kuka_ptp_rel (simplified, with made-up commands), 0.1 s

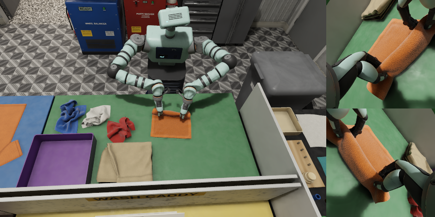R joints 93 48 -77 106 88 -89 105, 532 -55 845, -19 1 -98, 98 10 -19, 8, tips 13 30 104, 17 50 105, 3 51 104. L joints 115 53 -108 106 88 -56 90, 546 94 844, -18 1 -98, -96 21 18, 8, tips 13 -31 103, 18 -51 104, 3 -52 104. Torso joints 162. Base. Camera 1288 -92 1953, -58 4 -81, 0 100 5

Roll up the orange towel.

R: PTP_REL {A1 0.29, A2 -0.74, A3 0.43, A4 -3.53, A5 4.59, A6 -0.19, A7 -3.46}
R: GRIP(0.0)
R: SET_thumb({thumb_x 0.0, thumb_y -1.1, thumb_z 0.1})
R: SET_index({index_x -0.5, index_y 2.6, index_z 0.0})
L: PTP_REL {A1 -0.38, A2 -1.00, A3 0.57, A4 -3.37, A5 6.56, A6 -1.41, A7 -5.08}
L: GRIP(0.0)
